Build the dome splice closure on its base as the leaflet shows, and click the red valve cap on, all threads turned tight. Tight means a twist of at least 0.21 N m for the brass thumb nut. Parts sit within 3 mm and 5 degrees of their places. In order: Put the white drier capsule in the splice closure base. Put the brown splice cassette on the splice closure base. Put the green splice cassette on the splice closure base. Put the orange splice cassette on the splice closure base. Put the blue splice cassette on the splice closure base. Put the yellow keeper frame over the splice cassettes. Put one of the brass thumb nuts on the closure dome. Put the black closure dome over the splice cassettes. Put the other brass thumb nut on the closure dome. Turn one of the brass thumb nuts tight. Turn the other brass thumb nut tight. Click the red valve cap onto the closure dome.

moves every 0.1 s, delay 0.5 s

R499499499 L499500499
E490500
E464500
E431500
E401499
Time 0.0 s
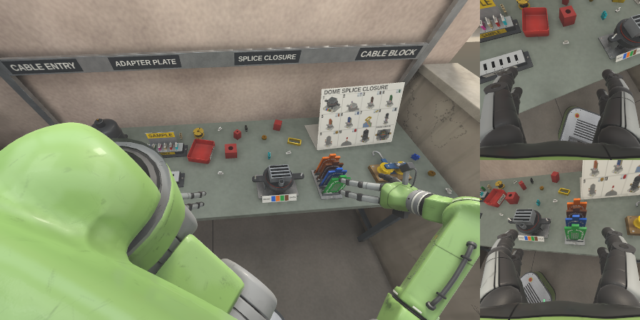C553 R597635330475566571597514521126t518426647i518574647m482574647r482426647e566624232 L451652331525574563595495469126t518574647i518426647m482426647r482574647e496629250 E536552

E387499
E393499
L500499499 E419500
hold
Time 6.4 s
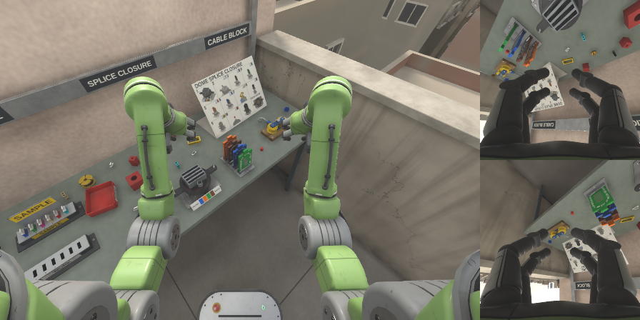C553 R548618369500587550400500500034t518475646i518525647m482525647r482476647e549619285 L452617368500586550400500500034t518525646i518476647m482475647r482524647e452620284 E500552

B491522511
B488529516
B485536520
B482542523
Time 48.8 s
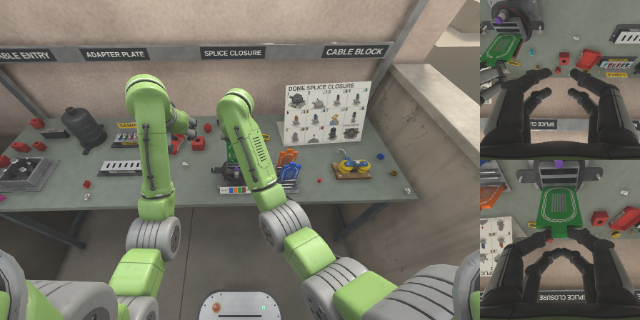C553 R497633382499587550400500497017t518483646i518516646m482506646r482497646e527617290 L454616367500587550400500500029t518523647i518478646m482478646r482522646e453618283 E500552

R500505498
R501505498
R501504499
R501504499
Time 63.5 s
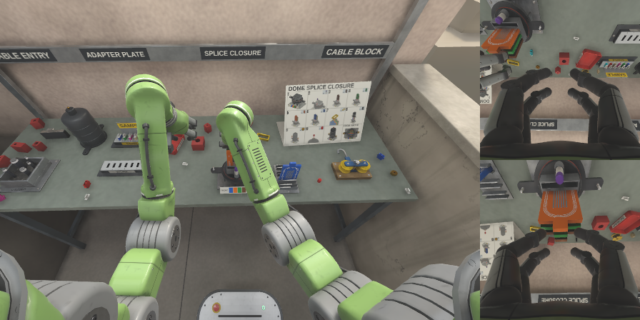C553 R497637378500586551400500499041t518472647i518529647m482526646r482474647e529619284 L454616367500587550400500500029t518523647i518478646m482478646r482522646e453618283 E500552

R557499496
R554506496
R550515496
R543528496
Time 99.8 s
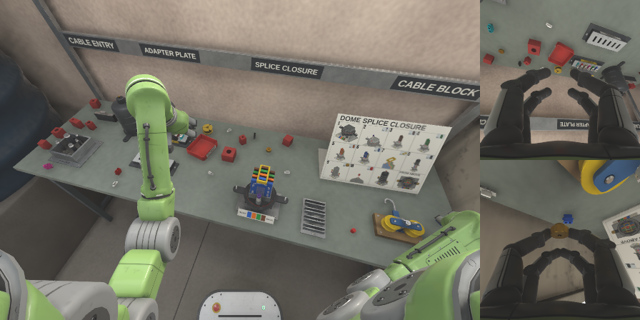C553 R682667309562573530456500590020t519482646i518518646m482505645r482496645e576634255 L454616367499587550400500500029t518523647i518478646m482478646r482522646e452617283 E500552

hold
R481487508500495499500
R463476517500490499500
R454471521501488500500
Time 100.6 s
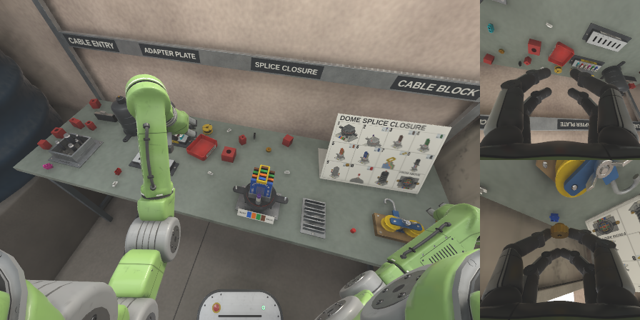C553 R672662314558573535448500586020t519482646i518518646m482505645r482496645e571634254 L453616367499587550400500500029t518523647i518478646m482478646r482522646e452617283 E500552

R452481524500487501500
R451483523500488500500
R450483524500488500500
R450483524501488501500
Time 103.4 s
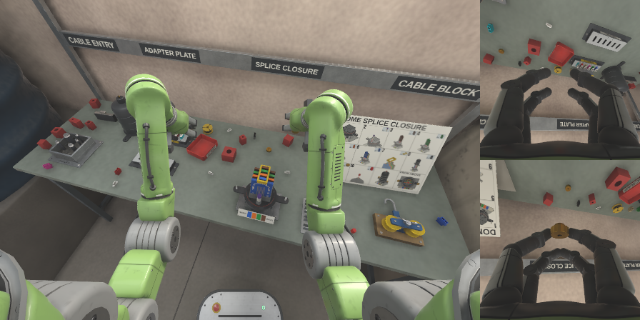C553 R548615378500573568400500500020t519482646i518518646m482505645r482496645e550618275 L454616367500587550400500500029t518523647i518478646m482478646r482522646e453617283 E500552

hold
B500502498
B499507492
B498516482
B498525473
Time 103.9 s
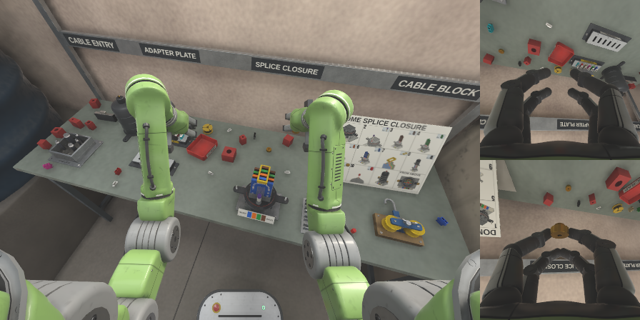C553 R549615378500573568400500500020t519482646i518518646m482505645r482496645e550618275 L454616367500587550400500500029t518523647i518478646m482478646r482522646e453617283 E500552

B497534464
R495498498 B497541456
B496548449
B496553443
B496557437
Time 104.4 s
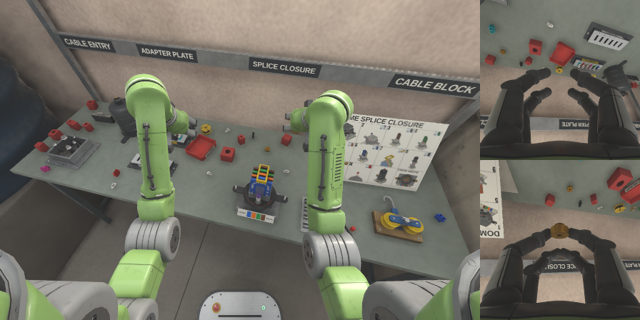C553 R548616378500573568400500500020t519482646i518518646m482505645r482496645e548618275 L453616367499587550400499500029t518523647i518478646m482478646r482522646e451617282 E500552

B496561433
B496564431
B496566429
B497566428
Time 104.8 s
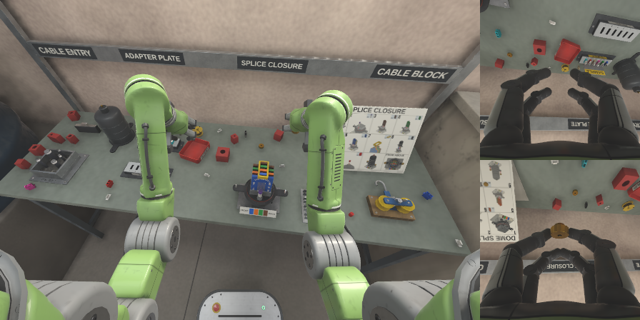C553 R548615378500573568400500500020t519482646i518518646m482505645r482496645e549618275 L453616367499587550400500500029t518523647i518478646m482478646r482522646e452617283 E500552

B497565429
B496562432
Ri501466482 B496559435
B496555440
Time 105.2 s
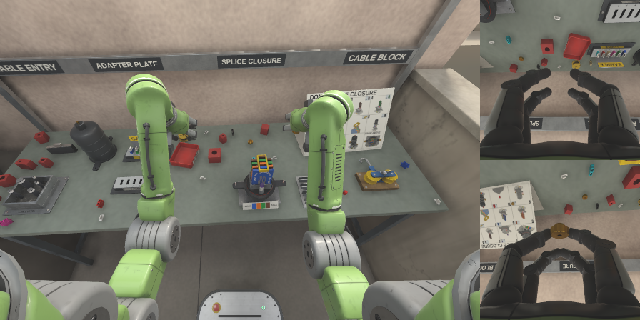C553 R548616378500573568400500500020t519482646i518518646m482505645r482496645e549618275 L454616367499587550400499500029t518523647i518478646m482478646r482522646e452617283 E500552

B497550446
B497543453
B497536460
B497529469
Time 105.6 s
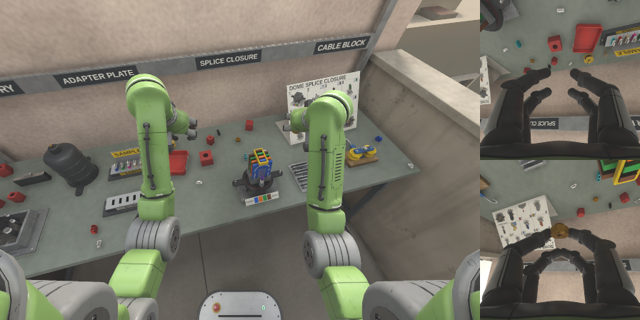C553 R549615378500573568400500500020t519482646i518518646m482505645r482496645e550618276 L454616368500587550400500500029t518523647i518478646m482478646r482522646e453617283 E500552

B498520478
B499512487
hold
hold
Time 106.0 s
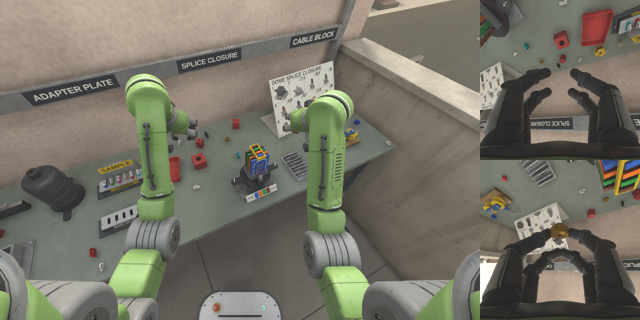C553 R549615378500573568400500500020t519482646i518518646m482505645r482496645e551618276 L454616368500587550400500500029t518523647i518478646m482478646r482522646e454617283 E500552

hold
hold
hold
hold
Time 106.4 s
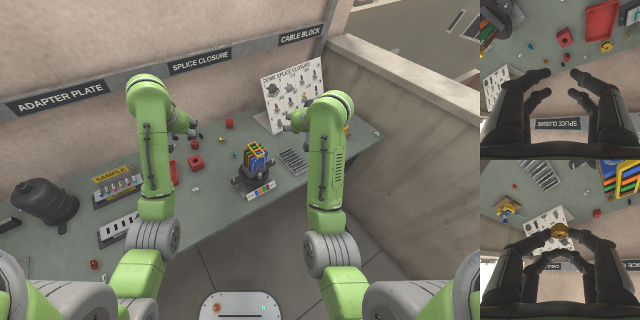C553 R549615378500573568400500500020t519482646i518518646m482505645r482496645e551618275 L454616367500587550400500500029t518523647i518478646m482478646r482522646e454617283 E500552

L487501496500496499500t500504500i500495500m500495500r500505500
Re500501501 L475503493499491499500t500510500i500490500m500489500r500511500e493497492
Re500502502 L463505490498486499500i500490500e489497491
L454505487498482498500
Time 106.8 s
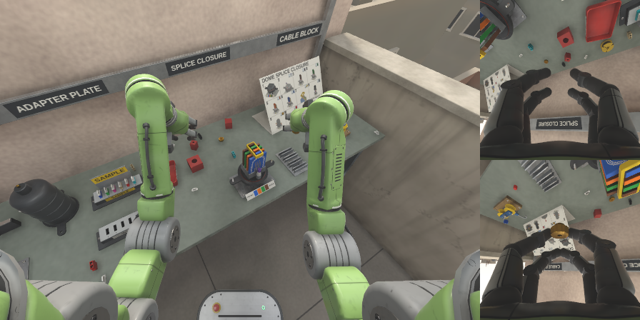C553 R548616378500573568400500500020t519482646i518518646m482505645r482496645e549618275 L453616367499587550400500500029t518523647i518478646m482478646r482522646e452617283 E500552

L449507486498480498500
L449507487497480499500t500501500
L449507487497481499500
L449507487498481499500
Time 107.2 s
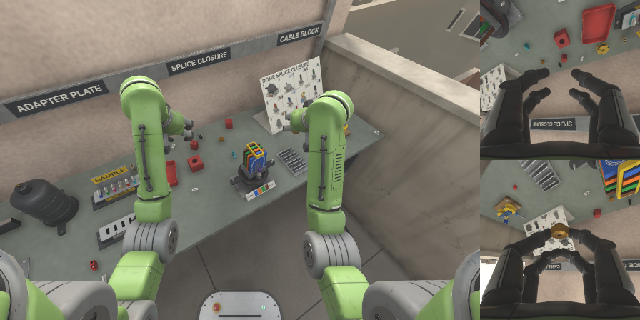C553 R549616378500573568400500500020t519482646i518518646m482505645r482496645e550619275 L449617366497587549400501493036t518527647i518474646m482474647r482526647e451617281 E500552

L449507487498480499500
L450506487498480499500
L450506486499480499500
L450506486499480500500
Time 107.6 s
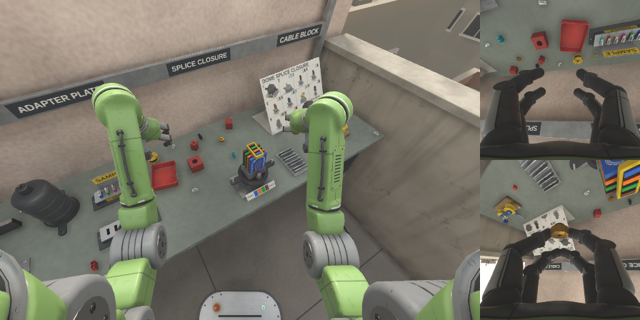C553 R549616378500573568400500500020t519482646i518518646m482505645r482496645e550620275 L428620361487589544406503467049t518533647i518467646m482467647r482532647e445617278 E500552

L449506487499481500500
L449507487499481500500
L449507487499480500500
L450506487499480500500
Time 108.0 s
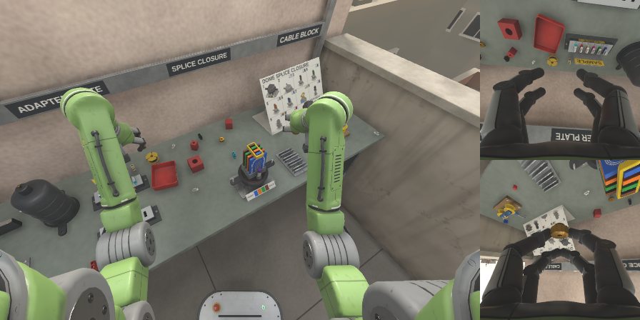C553 R549616378500573568400500500020t519482646i518518646m482505645r482496645e550619275 L406624356478591536419503441050t518533647i518467646m482467647r482533647e439616277 E500552

L450506487499480500500
L450506487499481501500
L450506488499481501500
L450506488500480501500
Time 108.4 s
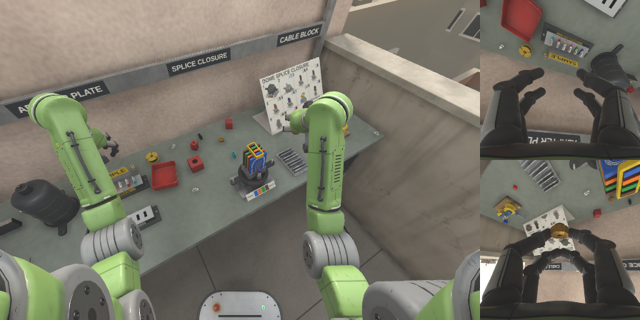C553 R549616378500573568400500500020t519482646i518518646m482505645r482496645e550619275 L384627350470592527439503421050t518533647i518467646m482467647r482533647e432615278 E500552

L450506487500480502500
L450506487500481502500
L450506488500481502500e472486510
Re500498500 L451505489500481502500e471485511
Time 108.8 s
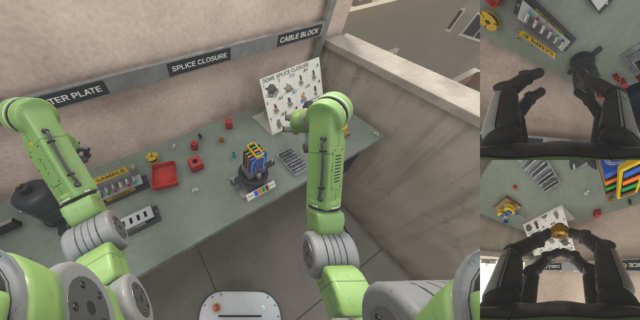C553 R549616378500573568400500500020t519482646i518518646m482505645r482496645e550619275 L362630345465592515464502407050t518533647i518467646m482467647r482533647e423612281 E500552

L459504490500484502500
L470502493500488502500
L485501495
hold
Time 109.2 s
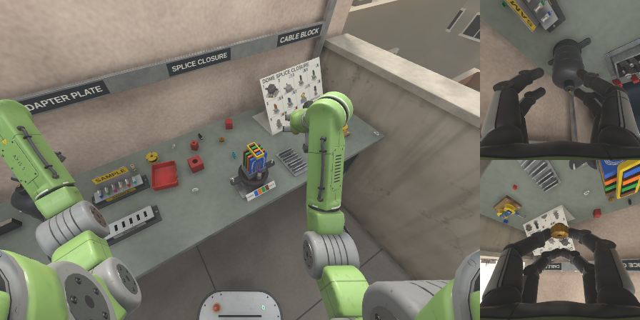C553 R549616378500573568400500500020t519482646i518518646m482505645r482496645e550619275 L340634339462592503492501400050t518533647i518467646m482467647r482533647e412607285 E500552

L502499500500500501500
hold
L502499500
L499500499
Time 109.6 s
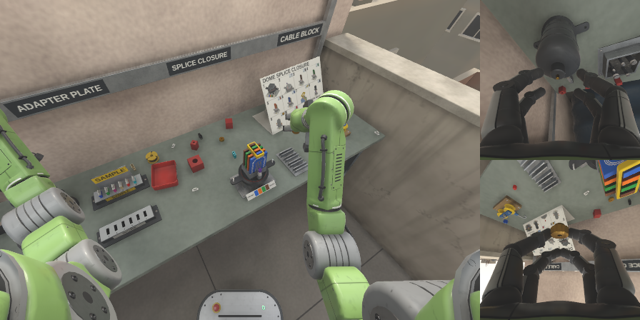C553 R549615378500573568400500500020t519482646i518518646m482505645r482496645e551618275 L322636335461592493516500401050t518533647i518467646m482467647r482533647e402599288 E500552

L486507499
L474513499
L476516498
L486517498
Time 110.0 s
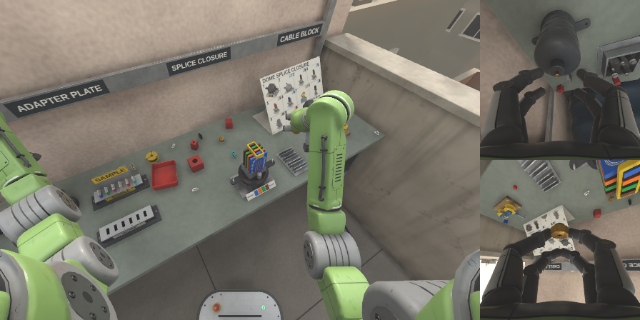C553 R549615378500573568400500500020t519482646i518518646m482505645r482496645e550618275 L321636334460591492518500402050t518533647i518467646m482467647r482533647e400598288 E500552

L496516499
Ri501466482 L501512499
Ri501466482 L502506499
Ri501466482
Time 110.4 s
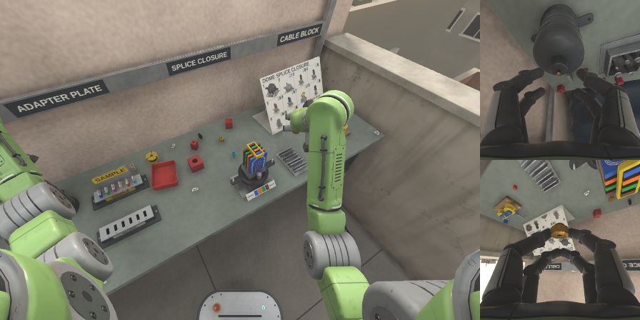C553 R549615378500573568400500500020t519482646i518518646m482505645r482496645e550618275 L315639335460591492518500402050t518533647i518467646m482467647r482533647e397596289 E500552

Ri501466482
Ri501466482
Ri501466482
Ri501466482
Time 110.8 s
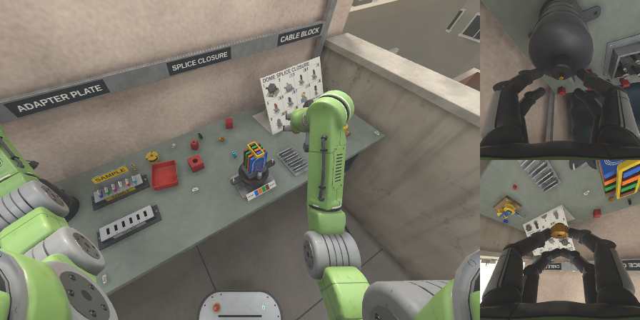C553 R549615378500573568400500500020t519482646i518518646m482505645r482496645e551618275 L311646335460591492518500402050t518533647i518467646m482467647r482533647e395596289 E500552

Ri501466482 L502498499
Ri501466482 L503498499
Ri501466482
Ri501466482
Ri501466482
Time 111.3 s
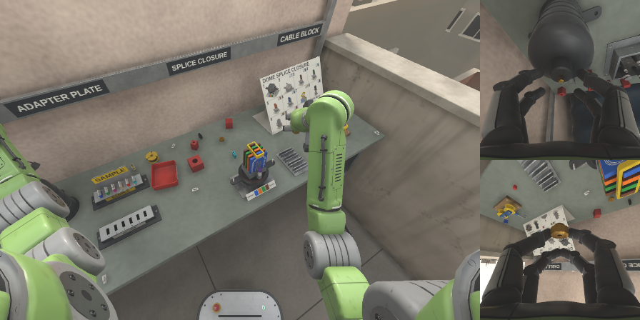C553 R549615378500573568400500500020t519482646i518518646m482505645r482496645e550618275 L311647335460591493518500402050t518533647i518467646m482467647r482533647e395596289 E500552

Ri501466482
Ri501466482 L501499498t500495500i500505500m500505500r500495500
Ri501466482 L500501497
Ri501466482 L500502496t500495500i500505500m500505500r500495500
Rt500525487i501466482 Lt500495500i500505500m500505500r500495500
Ri501466482 Lt500495500i500505500m500505500r500495500
Ri501466482 Lt500495500i500505500m500505500r500495500
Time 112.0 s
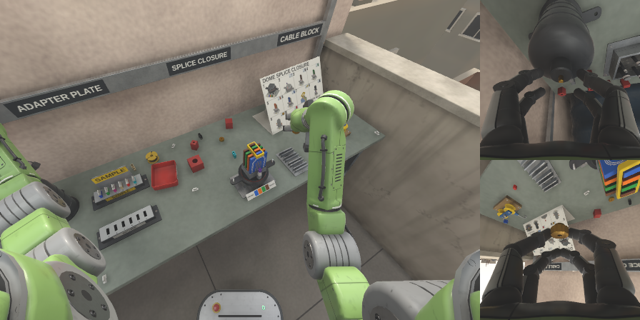C553 R549615378500573568400500500020t519482646i518518646m482505645r482496645e550618275 L312646335460591493518500402050t518533647i518467646m482467647r482533647e395596289 E500552

Ri501466482 Lt500495500i500499500m500505500r500495500
Rt499524488i501465482 Lt500499500i500499500m500505500r500495500
Ri501465482 Lm500505500r500495500
Ri501465482 Lm500505500r500495500
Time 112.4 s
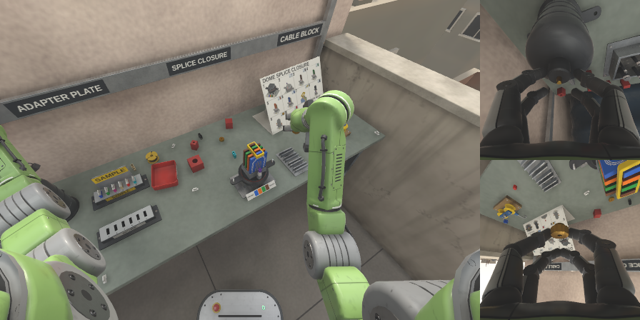C553 R549615378500573568400500500020t519482646i518518646m482505645r482496645e550618275 L311647334460591493518500402038t518527647i518473647m482473647r482527647e395597289 E500552

Ri501465482 Lm500505500r500495500
Ri501465482 Lm500505500r500495500
Lm500505500r500495500
Lm500505500r500495500
